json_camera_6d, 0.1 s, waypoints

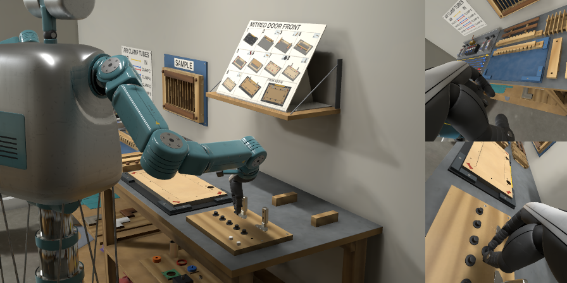R 73 193 1597, 1 97 24, -14 -24 96, 0, tips 15 35 124, 16 57 125, 6 44 67. L -616 -190 2077, 0 97 25, -17 25 -95, 21, tips 16 -22 106, 17 -72 108, 7 -44 74. Base. Camera 656, 0 -97 -25
{"right": {"position": [0.073, 0.193, 1.597], "rotation": [-0.989, 0.042, -0.138, -0.144, -0.238, 0.961], "gripper": 0.000, "thumb": [0.015, 0.035, 0.124], "index": [0.016, 0.057, 0.125], "middle": [0.006, 0.044, 0.067]}, "left": {"position": [-0.616, -0.190, 2.077], "rotation": [0.985, 0.043, -0.166, -0.171, 0.250, -0.953], "gripper": 0.021, "thumb": [0.016, -0.022, 0.106], "index": [0.017, -0.072, 0.108], "middle": [0.007, -0.044, 0.074]}, "base": [0.000, 0.000, 0.000]}

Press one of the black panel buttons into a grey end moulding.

{"right": {"position": [0.023, 0.168, 1.692], "rotation": [-0.996, 0.031, -0.086, -0.091, -0.249, 0.964], "gripper": 0.000, "thumb": [0.016, 0.048, 0.120], "index": [0.018, 0.044, 0.121], "middle": [0.006, 0.044, 0.063]}, "left": {"position": [-0.616, -0.190, 2.077], "rotation": [0.987, 0.041, -0.157, -0.163, 0.249, -0.955], "gripper": 0.021, "thumb": [0.017, -0.021, 0.107], "index": [0.016, -0.072, 0.108], "middle": [0.007, -0.044, 0.073]}, "base": [0.000, 0.000, 0.000]}
